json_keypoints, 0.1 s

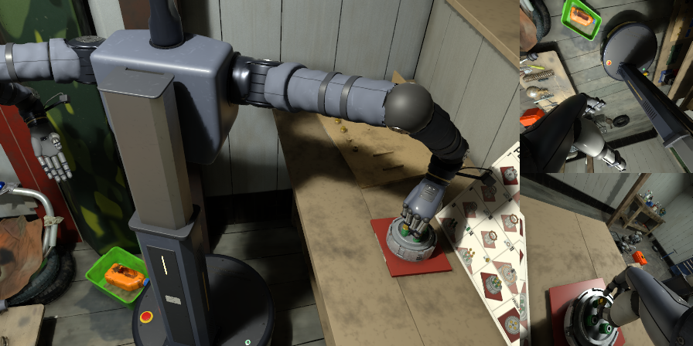R 16 -637 895, 0 0 -100, -91 42 0, 9, tips 15 30 124, 15 64 125, 7 44 72, -10 41 64, -22 40 57. L 11 376 912, -63 -77 -9, -1 -11 99, 96, tips 15 12 123, 21 -106 124, 4 -106 125, -13 -107 122, -28 -104 102. Base. Camera -802 -437 1798, 70 19 -69, 25 -97 -1
{"right": {"points": [15.4, -637.4, 1014.8, 28.9, -643.3, 894.9, 2.9, -631.3, 894.7], "thumb": [14.7, 30.1, 124.0], "index": [15.1, 64.0, 125.3], "middle": [6.6, 43.5, 72.1], "ring": [-10.3, 41.0, 64.1], "little": [-21.8, 39.6, 57.4]}, "left": {"points": [86.5, 469.4, 922.5, 10.7, 370.3, 969.3, 12.0, 382.7, 854.0], "thumb": [15.1, 12.0, 123.1], "index": [21.1, -105.7, 124.2], "middle": [4.0, -106.2, 125.3], "ring": [-12.5, -106.9, 121.5], "little": [-28.1, -104.4, 102.2]}, "base": [0.0, 0.0, 0.000]}

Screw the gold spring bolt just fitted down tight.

{"right": {"points": [15.1, -637.6, 1015.0, 30.0, -637.5, 895.1, 1.0, -636.9, 895.0], "thumb": [14.6, 30.4, 124.0], "index": [15.3, 63.6, 125.4], "middle": [6.6, 43.5, 73.9], "ring": [-10.3, 41.0, 65.4], "little": [-21.5, 39.7, 58.1]}, "left": {"points": [86.2, 469.4, 922.6, 10.5, 370.3, 969.5, 11.7, 382.7, 854.1]}}
